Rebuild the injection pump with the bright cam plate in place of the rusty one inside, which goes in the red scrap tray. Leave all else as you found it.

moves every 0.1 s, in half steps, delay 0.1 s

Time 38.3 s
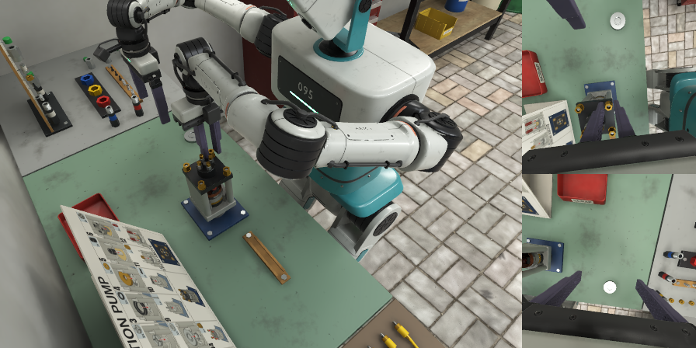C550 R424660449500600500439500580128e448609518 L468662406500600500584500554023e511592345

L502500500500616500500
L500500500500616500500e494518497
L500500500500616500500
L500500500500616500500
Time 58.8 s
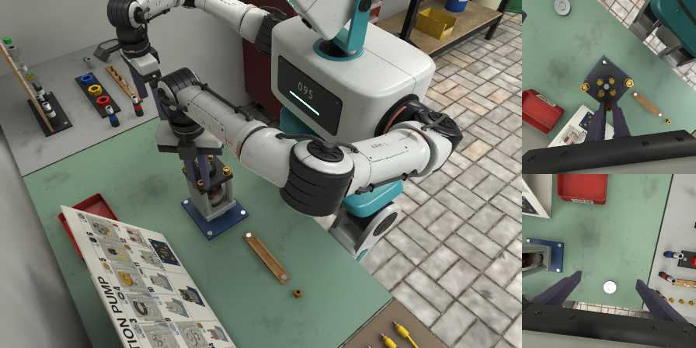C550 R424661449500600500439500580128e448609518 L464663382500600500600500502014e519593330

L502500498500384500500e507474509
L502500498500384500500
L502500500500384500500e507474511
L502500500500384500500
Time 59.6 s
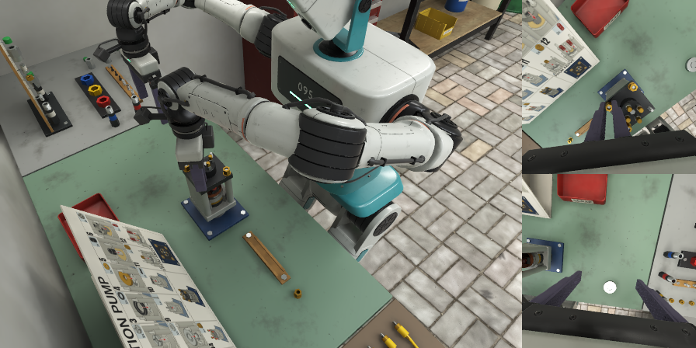C550 R424661449500600500439500580128e448609518 L464663382500600500480500598014e522582335

L502500500500384500500e509468521
L502500500500384500500
L502500500500384500500e511468528
L502500500500384500500
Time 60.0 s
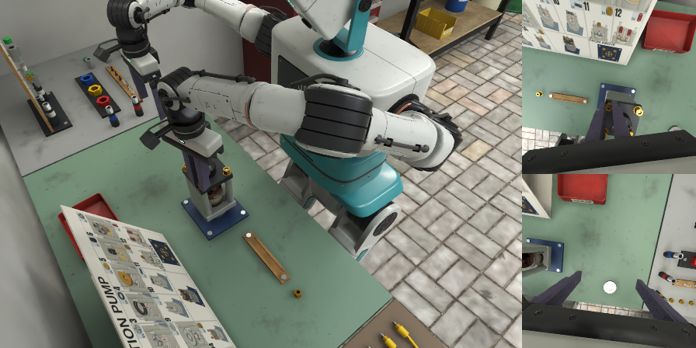C550 R424661449500600500439500580128e448608518 L464663382500600500412500547014e523576339

L502500500500388500500e510468532
L502500500500424500500
L502500500500470500500
hold
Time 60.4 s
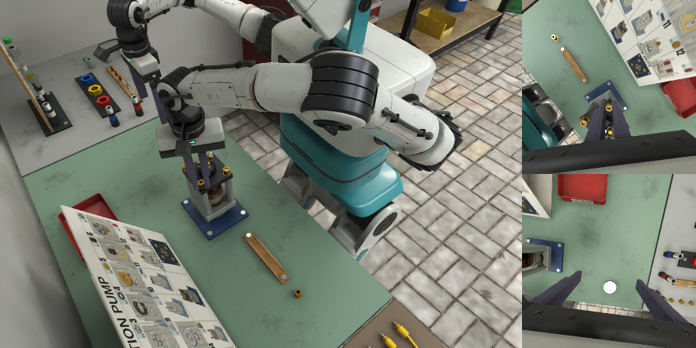C550 R424660449500600500439500580128e448608518 L465663382500600500403500474014e525570345

L502500500500500500500
L502500500500500500510
L500500500500500500509
hold
hold
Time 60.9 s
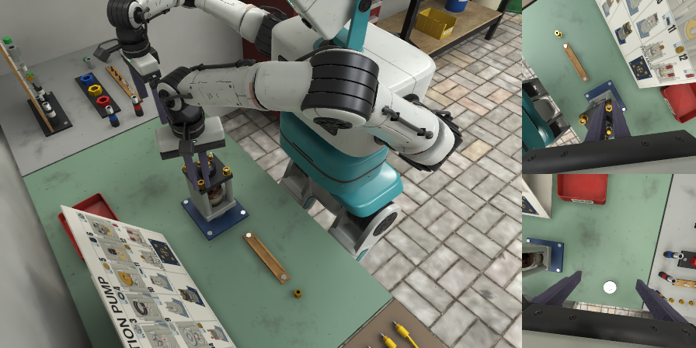C550 R424661449500600500439500580128e448608518 L465663382500600500404500471014e525569345

hold
L500500500
L500500500500504500500
L500500500500540500500
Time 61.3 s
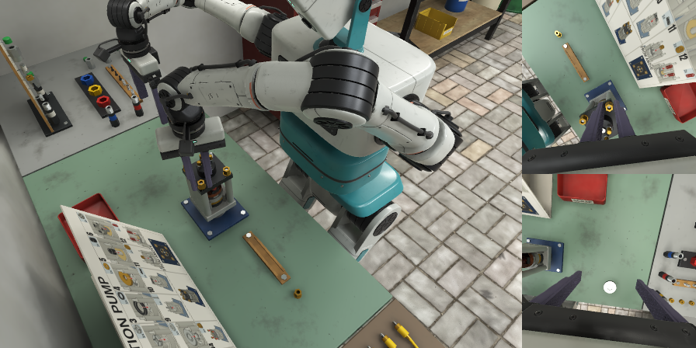C550 R424661449500600500439500580128e448608518 L465663382500600500404500472023e525570345

L500500500500586500500e495522475
L500500500500610500500
L500500500500614500500e491530473
L500500500500616500500
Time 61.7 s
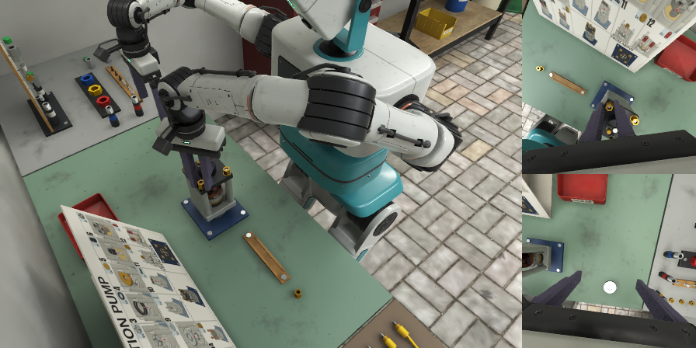C550 R424661449500600500439500580128e448609518 L465663382500600500406500534023e524574341

L500500500500616500500e491530477
L500500500500616500500
L500500500500616500500e492528483
L500500500500616500500
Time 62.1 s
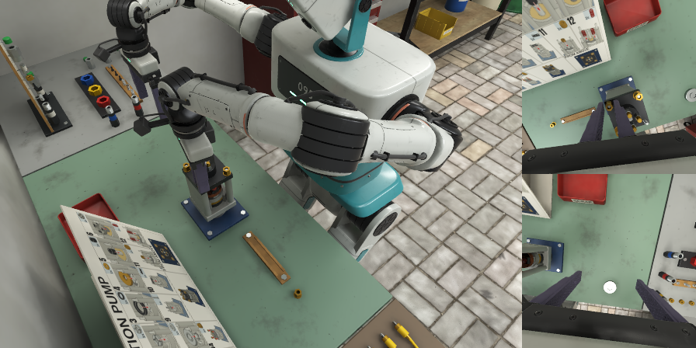C550 R424660449500600500439500580128e448609518 L465663382500600500466500594023e522581335

L500500500500616500500e492526487
L500500500500616500500
L500500500498616500500e493524491
L500502500498616500500
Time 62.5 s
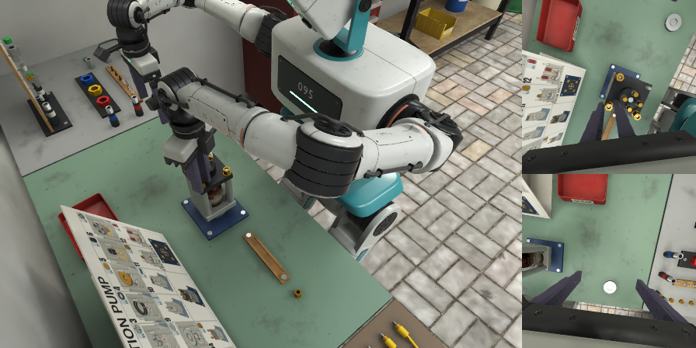C550 R424660449500600500439500580128e448608518 L465662382500600501550500587023e521587332

L500500502500616500500e493522493
L500500500500616500500
L500500498500616500500e495520493
L500502500500616500500
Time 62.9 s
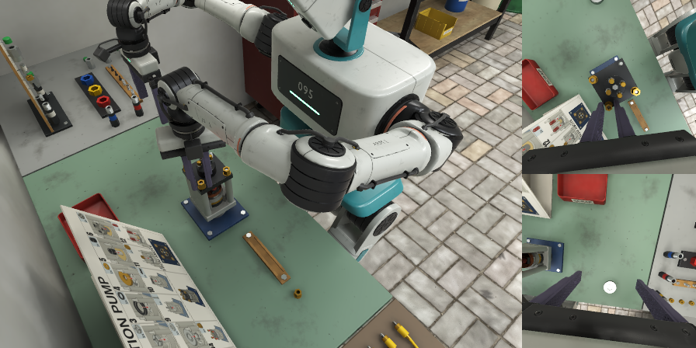C550 R424660449500600500439500580128e448608518 L465663382500600500599500517023e519592330

L500500500500616500500
L500500500500616500500e497518496
L500500500500616500500
L500500500500616500500e496516497
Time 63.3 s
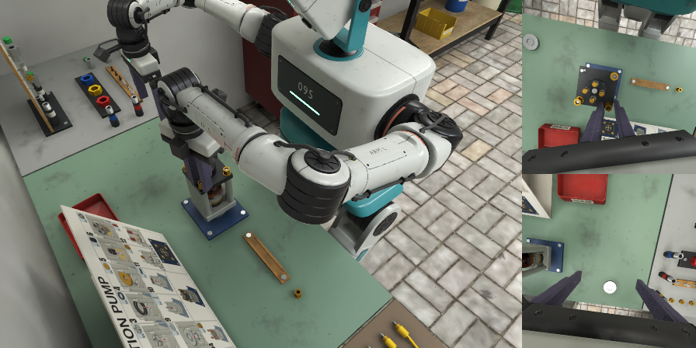C550 R424661449500600500439500580128e448608518 L465663382500600500577500436023e518597329

L500500500500616500500
L498500500500616500500e498512498
L500500500500612500500
L500500500500576500500
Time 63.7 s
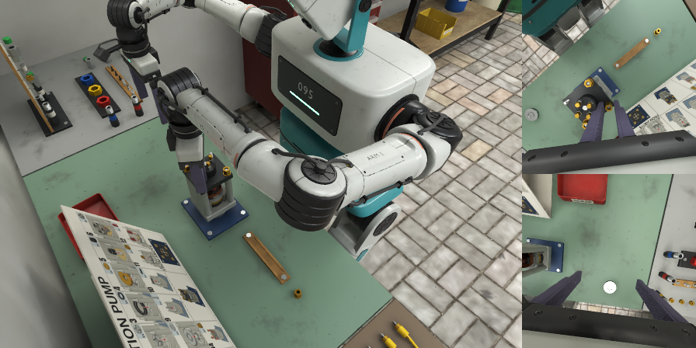C550 R424661449500600500439500580128e448609518 L465663382500600500500500400023e517600328

L500500500500532500500
hold
hold
L500500500500498500477
hold
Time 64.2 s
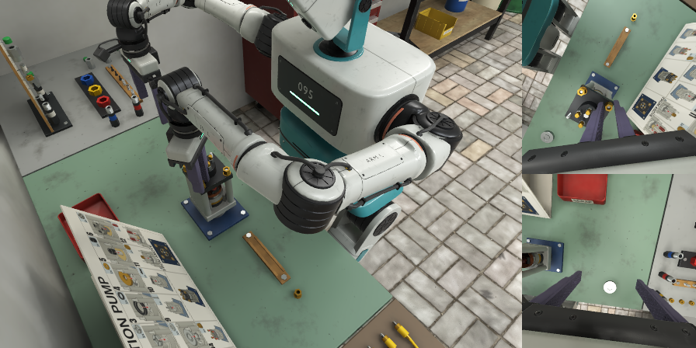C550 R424661449500600500439500580128e448609518 L465663382500600500476500403023e517602328

hold
L500500500
L500500500500498500500
L500500500500462500500
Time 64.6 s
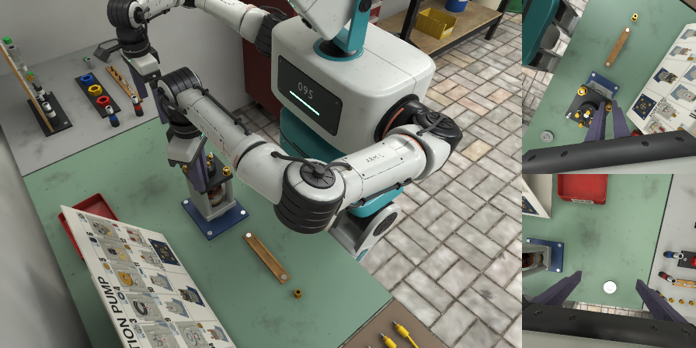C550 R424661449500600500439500580128e448609518 L465663382500600500477500403014e517602328

L500500500500414500500e504486501
L500500500500390500500
L500500500500384500500e506480501
L500500500500384500500
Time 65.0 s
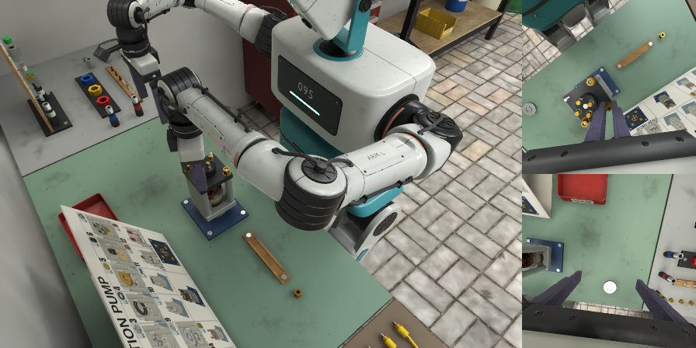C550 R424660449500600500439500580128e448609518 L465663382500600500528500404014e517600328

L500500500500384500500
L500500498500384500500e506480503
L500500498500384500500
L500500498500384500500e507476505
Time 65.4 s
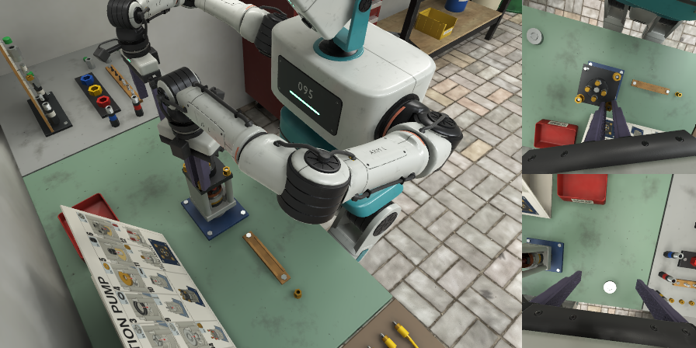C550 R424661449500600500439500580128e448608518 L465663382500600500592500460014e518596329

L500500498500384500500
L502500498500384500500
L502500498500384500500e507474507
L502500498500384500500
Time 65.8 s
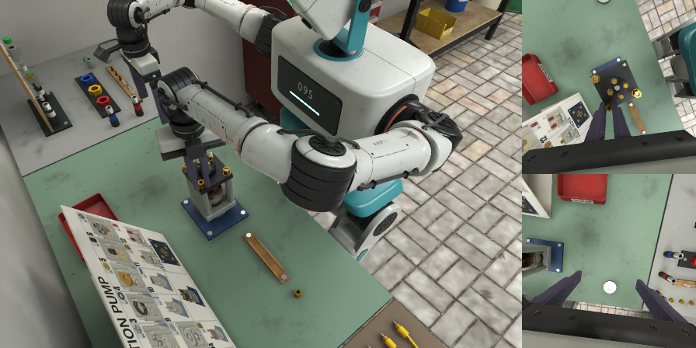C550 R424661449500600500440500580128e448609518 L464662382500600500590500545014e519591330

L502500498500384500500e506472513
L502500498500384498500
L502500500500384498500e506472515
L502500500500384500500
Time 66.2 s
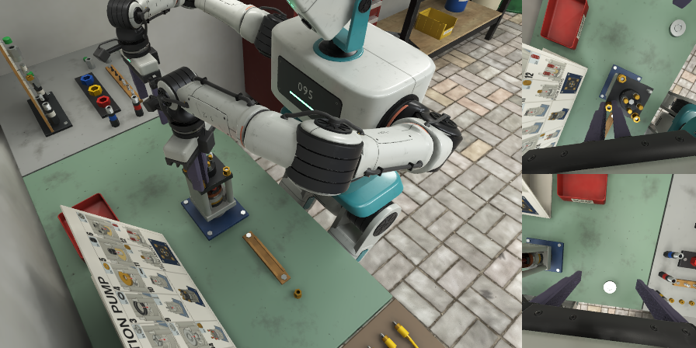C550 R424661449500600500439500580128e448609518 L464662382500600500523500597014e521586332

L502500500500384500500e508470517
L502500500500384498500
L502500500500384500500e509470521
L502500500500384500500
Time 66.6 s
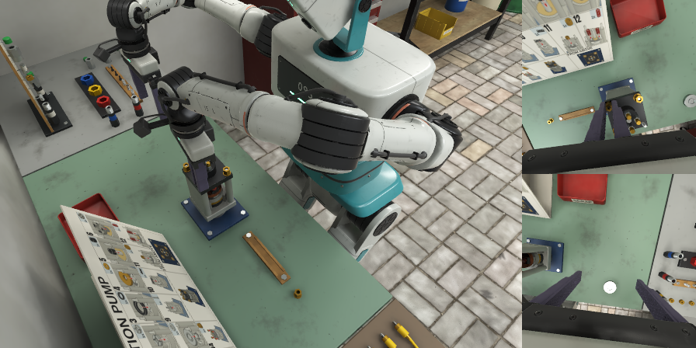C550 R424661449500600500439500580128e448609518 L464662382500600500440500580014e522579336

L502500500500384500500e509468527
L502500500500384500500
L502500500500386500500e508468531
L502500500500422500500
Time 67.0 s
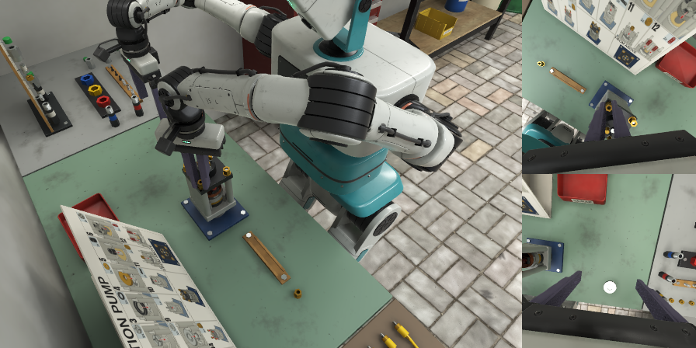C550 R424660449500600500439500580128e448609518 L464662382500600500400500506014e524573342

L502500500500470500500
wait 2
L500500500500500500510
L500500500500500500509
hold
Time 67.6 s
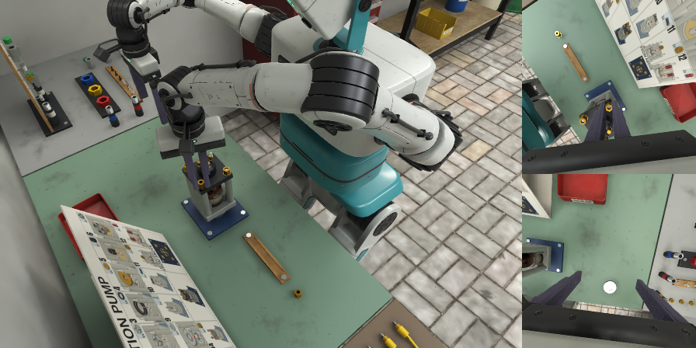C550 R424661449500600500439500580128e448608518 L465662382500600500404500471014e525570345

hold
hold
hold
L500500500500520500500
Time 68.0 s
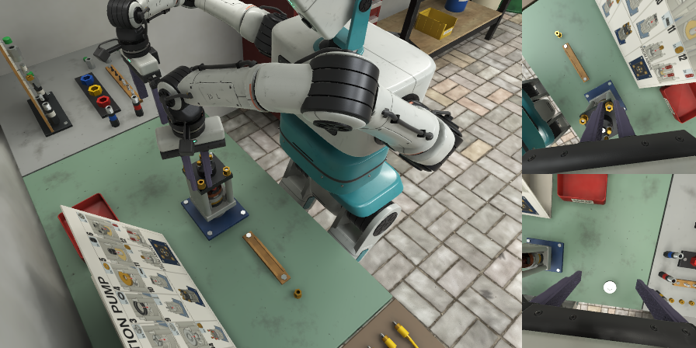C550 R424661449500600500439500580128e448608518 L465662382500600500404500471023e525570345

L500500500500564500500e496516483
L500500500500600500500
L500500500500614500500e492530471
L500500500500616500500
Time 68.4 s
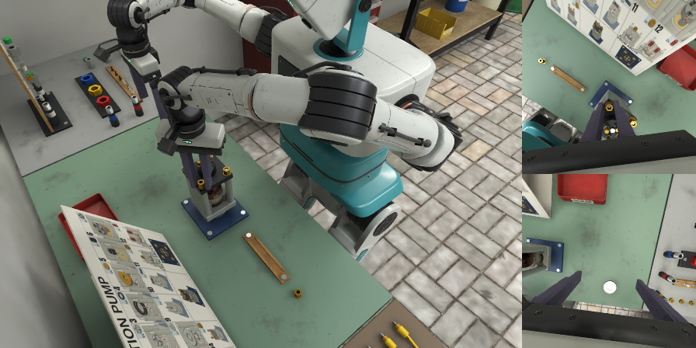C550 R424661449500600500439500580128e448609518 L465662382500600500403500524023e524573341

L500500500500616500500e491530479
L500500500500616500500
L500500500500616500500e490528483
L500502500500616500500
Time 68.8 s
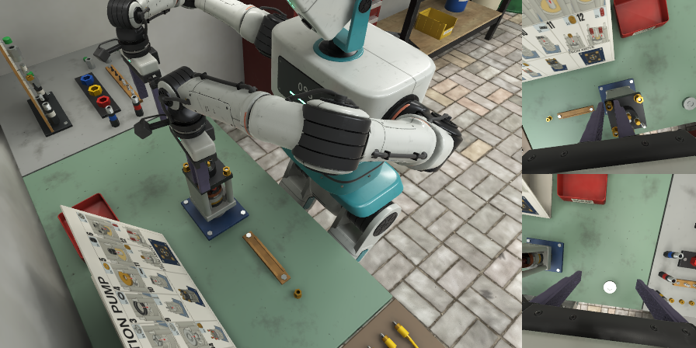C550 R424661449500600500439500580128e448609518 L465662382500600500456500590023e522580335

L500500500500616500500e492528487
L500500500498616500500
L500500500498616500500e491524493
L500500500500616500500
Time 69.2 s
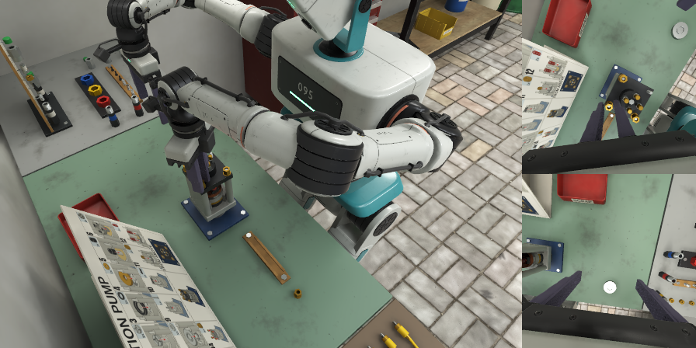C550 R424661449500600500439500580128e448609518 L465662382500600500541500591023e521586332

L500500500500616500500e493524491
L500502500500616500500
L500500500500616500500e495520493
L500500500500616500500
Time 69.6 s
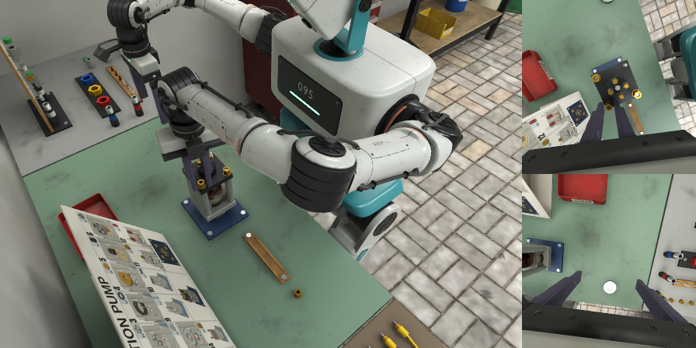C550 R424661449500600500439500580128e448609518 L465662382500600500596500528023e519592330

L500500500500616500500e497518496
L500500500500616500500
L500500500500616500500
L500500500500616500500e497518496
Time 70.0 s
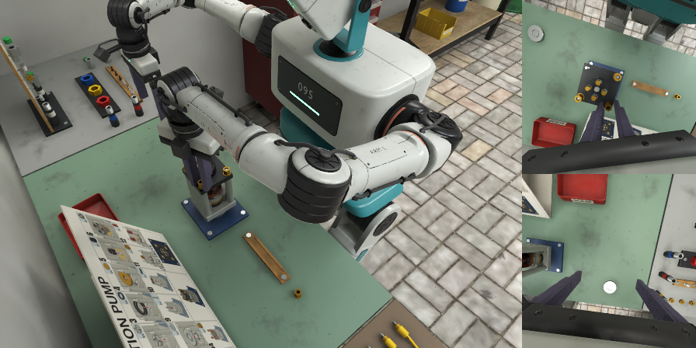C550 R424661449500600500439500580128e448609518 L465662382500600500583500444023e518596329

L500500500500616500500
L500500500500616502500e499514496
L500502500500616500500
L500500500500598500500e498512498
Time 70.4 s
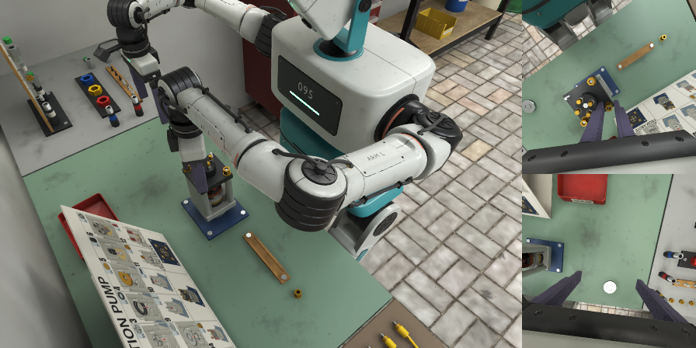C550 R424661449500600500439500580128e448609518 L465662382500600500511500401023e517600328

L500500502500552500500
L500500500500516500500
hold
hold
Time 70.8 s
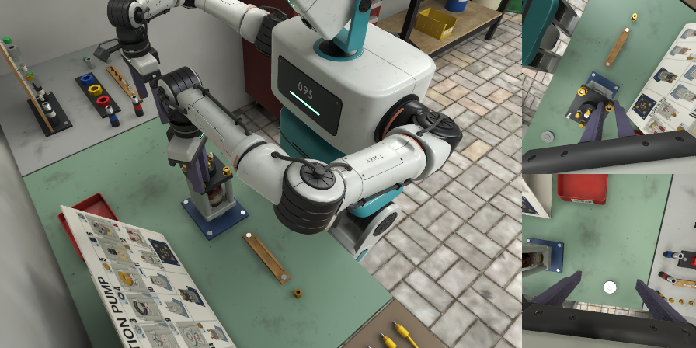C550 R424661449500600500439500580128e448609518 L465662382500600500476500403023e517602328

L500500500500498500477
hold
hold
hold
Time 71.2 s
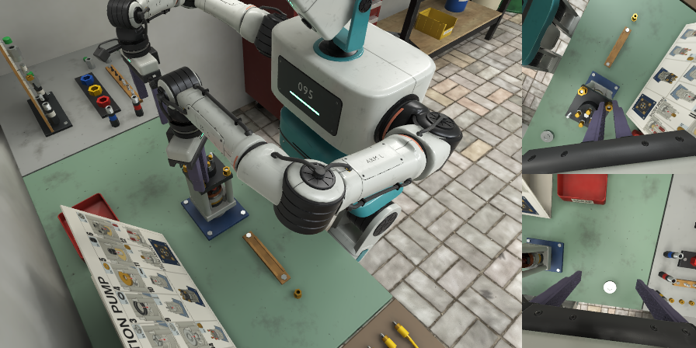C550 R424661449500600500439500580128e448609518 L465662382500600500477500403014e517602328

hold
hold
L500500500500482500500
L500500500500438500500
L500500500500400500500e504482503
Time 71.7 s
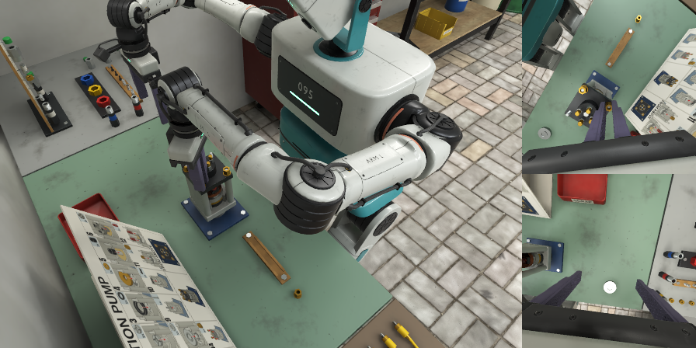C550 R424661449500600500439500580128e448609518 L465662382500600500488500401014e517602328

L500500500500386500500
L500500500500384500500
L500500500500384500500e506480503
L500500500500384500500
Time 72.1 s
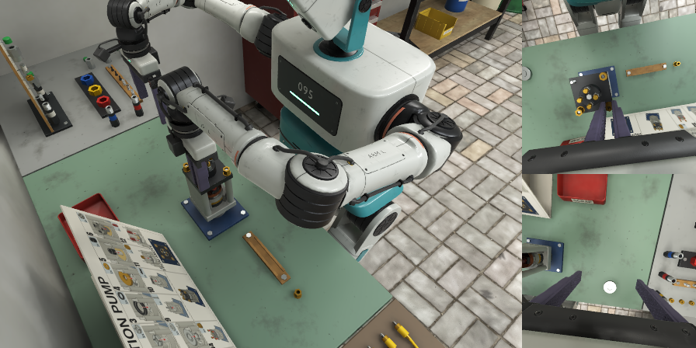C550 R424661449500600500439500580128e448609518 L465662382500600500566500425014e517599328

L500500498500384500500
L500500498500384500500e505478505
L500500498500384500500
L500500498500384500500e507476505
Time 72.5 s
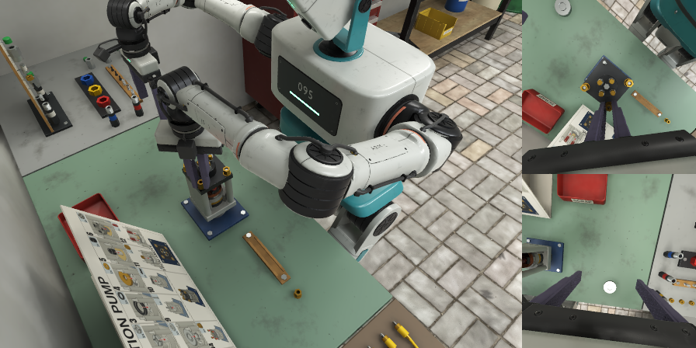C550 R424661449500600500440500580128e448609518 L464662382500600500600500503014e519594329

L502500498500384500500
L502500498500384500500e507474507
L502500498500384500500
L502500498500384500500e507472511
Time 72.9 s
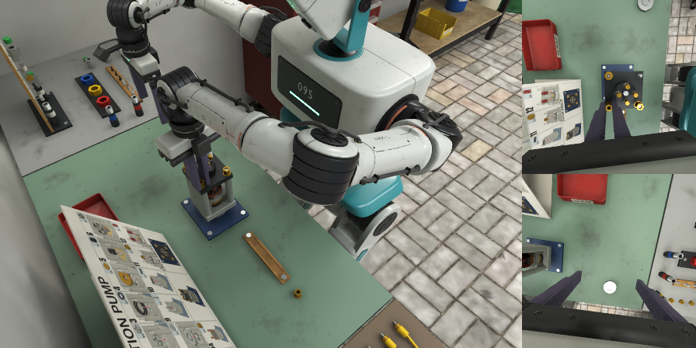C550 R424661449500600500439500580128e448609518 L464662382500600500562500578014e520589331

L502500498500384500500
L502500500500384500500e508472515
L502500500500384500500
L502500500500384500500e508470517
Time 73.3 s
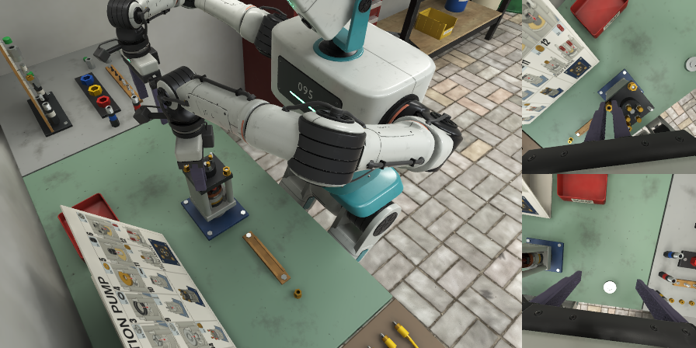C550 R424661449500600500439500580128e448609518 L464662382500600500480500598014e521584334

L502500500500384500500
L502500500500384500500e509468523
L502500500500384500500
L502500500500384500500e509468527
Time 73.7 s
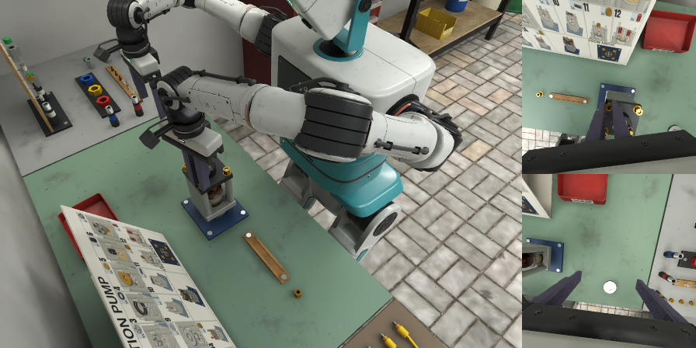C550 R424661449500600500439500580128e448609518 L464662382500600500412500548014e523577338

L502500500500384500500
L502500500500402500500
L502500500500446500500e506484517
hold
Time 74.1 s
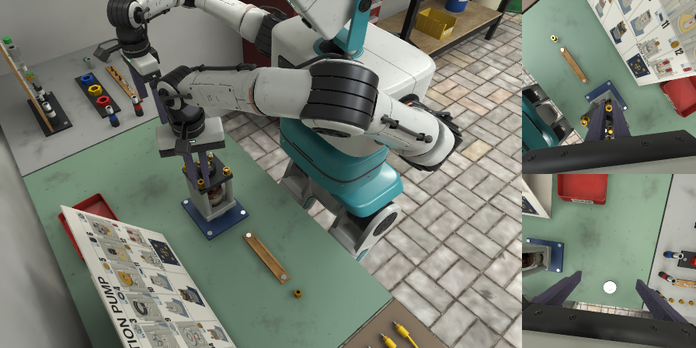C550 R424661449500600500439500580128e448608518 L465662382500600500403500474014e525571343

hold
L500500500500500500510
L500500500500500500509
hold
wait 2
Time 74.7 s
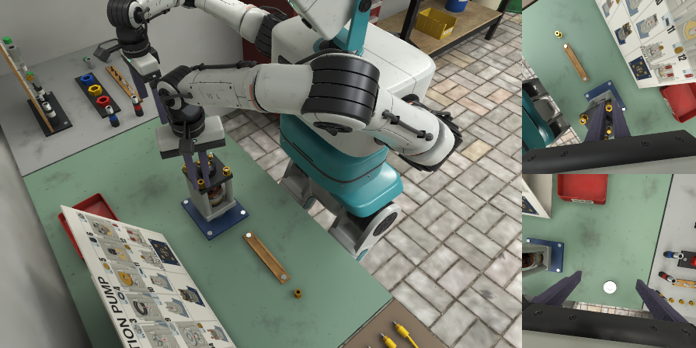C550 R424661449500600500439500580128e448609518 L465662382500600500404500471014e525570344

L500500500
L500500500500504500500
L500500500500540500500
L500500500500586500500e493522477
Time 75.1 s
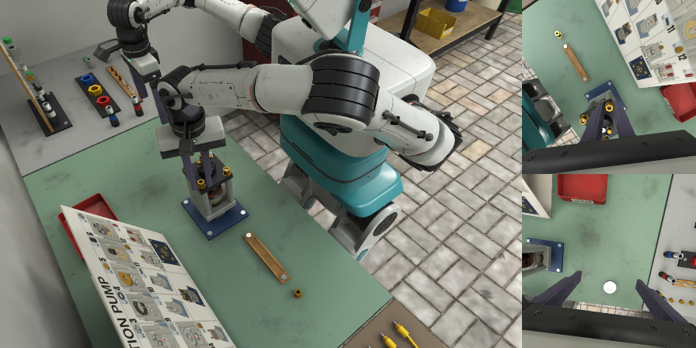C550 R424661449500600500439500580128e448609518 L465662382500600500404500472023e525570344

L500500500500610500500
L500500500500616500500e491530473
L500500500500616500500
L500500500500616500500e491530479
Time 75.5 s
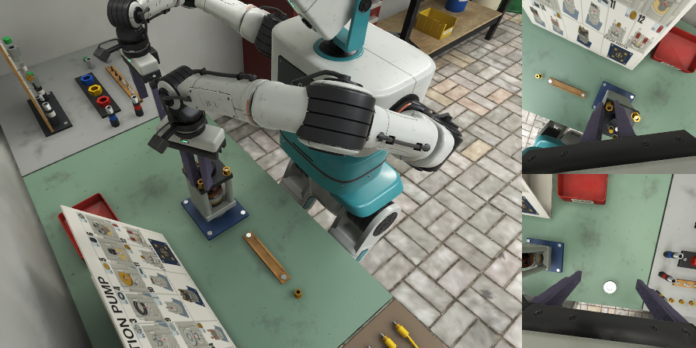C550 R424661449500600500439500580128e448609518 L465662382500600500410500544023e523576338

L500500500500616500500
L500500500500616500500e492528485
L500502500498616500500
L500500500498616500500
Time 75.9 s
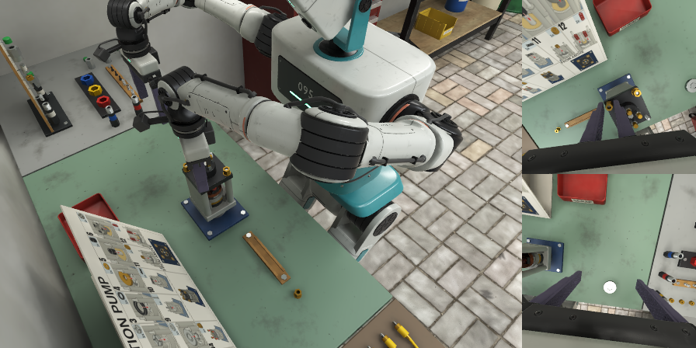C550 R424661449500600500439500580128e448609518 L465662382500600500476499597023e522583334

L500500500500616500500e493524489
L500500500500616500500
L500500500500616500500
L500500500500616500500e493522493
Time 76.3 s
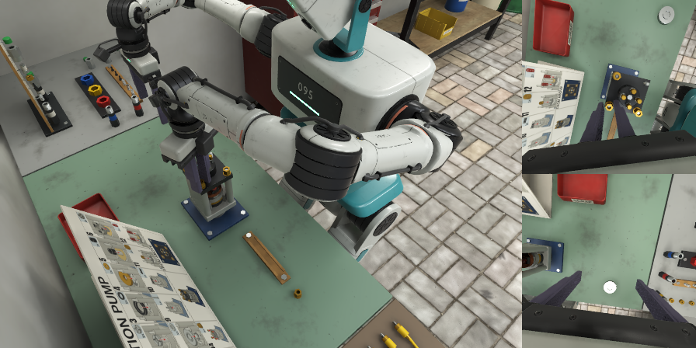C550 R424661449500600500439500580128e448609518 L465662382500600500559500580023e520589331

L500500500500614500500
L500500500500616500500
L500502500500616500500e494518497
L500500500500616502500
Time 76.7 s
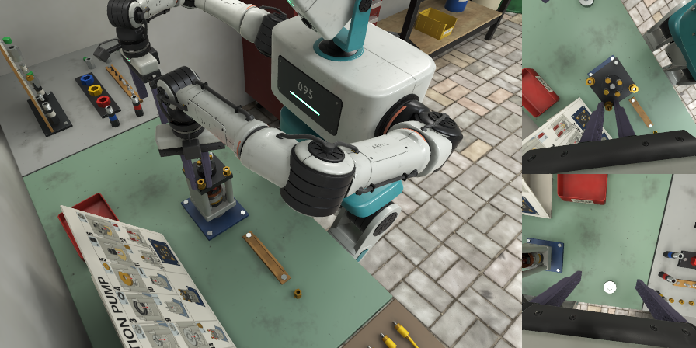C550 R424661449500600500439500580128e448609518 L465662382500600500600500507023e519594329

L500500500500616502500
L500500500500616500500e494520497
L500500500500616500500
L500500500500616500500e496512499
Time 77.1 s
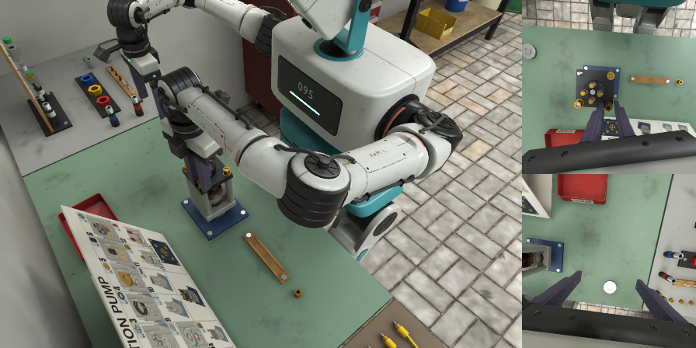C550 R424661449500600500439500580128e448609518 L465662382500600500569500428023e518598328

L500500500500616500500
L500500500500612500500
L500500500500576502500
L500502500500532500500
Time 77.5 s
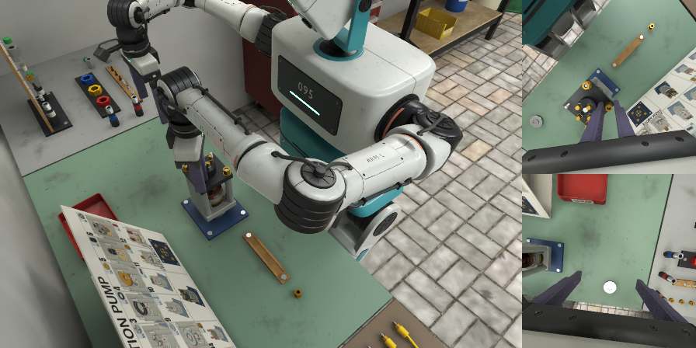C550 R424661449500600500439500580128e448608518 L465662382500600500490500400023e517602328

hold
hold
L500500500500498500477
hold
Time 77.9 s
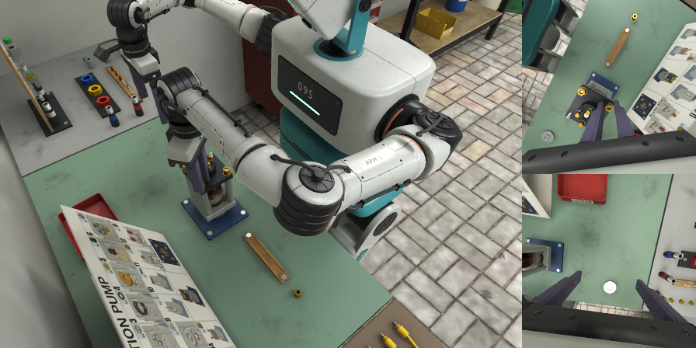C550 R424661449500600500439500580128e448608518 L465662382500600500476500403023e517603328

hold
hold
L500498500500498500500
L500498500500462500500e504486501
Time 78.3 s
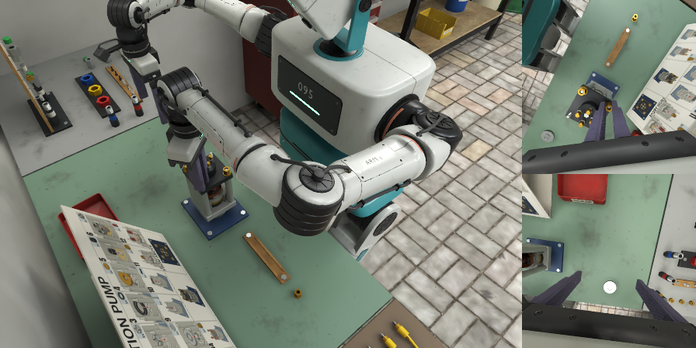C550 R424661449500600500439500580128e448609518 L465662382500600500477500403014e517603328

L500498500500418500500
L500498500500394500500
L500498500500388500500e504482503
L500498500498388500500
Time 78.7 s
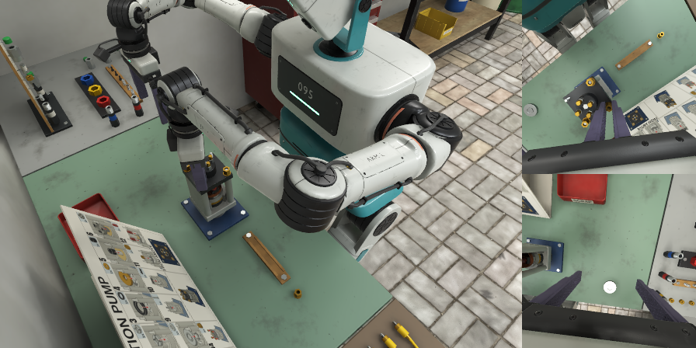C550 R424661449500600500439500580128e448609518 L465662382500600500527500404014e517601328

L500498498498388500500e503480504
L500498498500388500500
L500498498500388500500e505478505
L500498498500386500500
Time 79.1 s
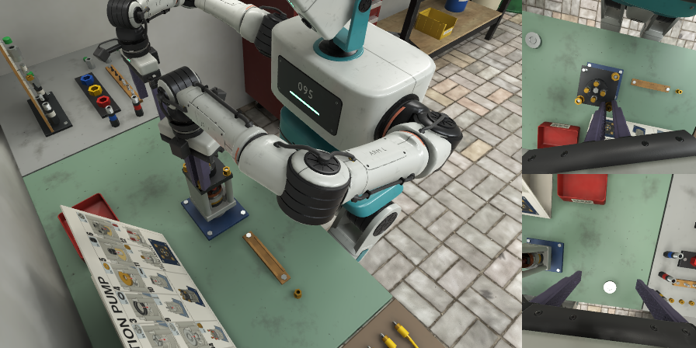C550 R424660449500600500439500580128e448608518 L465662382500600500590500456014e518597329

L500496498500386500500e505476507
L500496498500388500500
L502496498500388500500e505474509
L502496498500388500500
